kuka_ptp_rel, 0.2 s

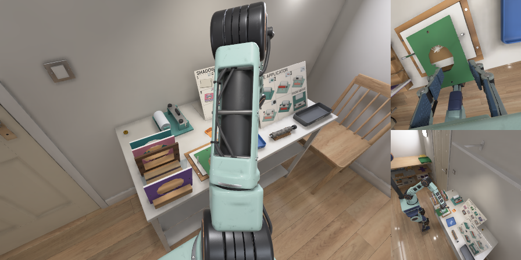R joints 29 42 -22 109 -147 -43 -67, 363 -291 106, 2 17 -99, -9 -98 -17, 60. Torso joints 429. Base. Head -29 46. Camera -9 97 767, 61 -33 -72, -48 -88 0

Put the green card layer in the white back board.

PTP_REL {A1 -5.51, A2 0.82, A3 -0.92, A4 1.85, A5 -2.08, A6 7.70, A7 1.61}
